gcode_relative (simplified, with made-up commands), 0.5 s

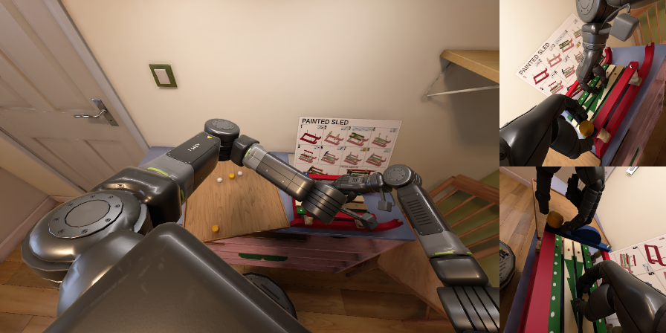R 527 -48 79, 1 0 -100, -1 100 0, 15, tips 15 32 124, 24 62 125, 6 63 125, -10 40 66, -22 39 59. L 395 12 148, 0 0 -100, -100 -9 0, 32, tips 15 -23 124, 23 -70 125, 7 -70 125, -10 -41 66, -22 -39 59. Base. Head 34 49. Camera 54 45 659, 54 37 -75, 57 -82 0

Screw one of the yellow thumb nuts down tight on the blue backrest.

T1 G91 G1 X0.0 Y0.0 Z0.0 A0.0 B0.0 C0.0 S30.6
T2 G91 G1 X0.6 Y-0.3 Z0.2 A-0.4 B0.1 C-21.7 S22.5
T2 M100 (thumb) 0.2 -1.7 0.1
T2 M100 (index) 0.0 7.5 0.1
T2 M100 (middle) 0.0 9.3 0.2
